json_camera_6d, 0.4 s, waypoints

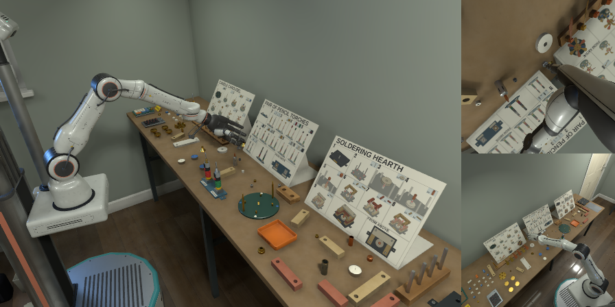R 51 -65 1632, 88 42 -23, 20 11 97, 136, tips 21 -53 149, 38 204 138, 6 213 149, -24 190 149, -54 175 121. Base. Camera 827, -7 -88 -48
{"arm": {"position": [0.051, -0.065, 1.632], "rotation": [-0.430, 0.903, -0.012, 0.199, 0.108, 0.974], "gripper": 0.136, "thumb": [0.021, -0.053, 0.149], "index": [0.038, 0.204, 0.138], "middle": [0.006, 0.213, 0.149], "ring": [-0.024, 0.190, 0.149], "little": [-0.054, 0.175, 0.121]}, "base": [0.000, 0.000, 0.000]}

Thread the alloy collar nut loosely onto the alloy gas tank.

{"arm": {"position": [0.045, -0.064, 1.630], "rotation": [-0.433, 0.901, -0.019, 0.199, 0.117, 0.973], "gripper": 0.136, "thumb": [0.021, -0.053, 0.148], "index": [0.040, 0.205, 0.137], "middle": [0.006, 0.213, 0.149], "ring": [-0.024, 0.190, 0.149], "little": [-0.054, 0.175, 0.121]}, "base": [0.000, 0.000, 0.000]}
